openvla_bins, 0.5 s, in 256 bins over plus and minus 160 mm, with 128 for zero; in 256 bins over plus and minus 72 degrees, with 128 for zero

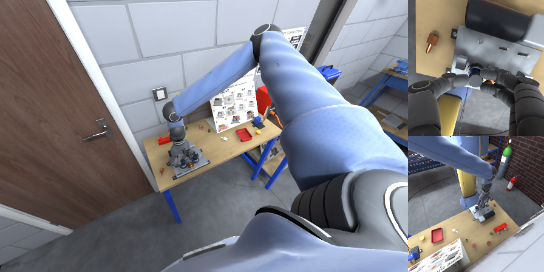R -126 152 874, 0 69 72, 76 -47 45, 21, tips 0 -25 158, 15 17 160, -15 19 160. Base. Camera 808, 0 -69 -72

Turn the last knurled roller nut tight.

128 128 129 128 182 184 8 128 134 125 128 122 125 128 122 126 128 128 128
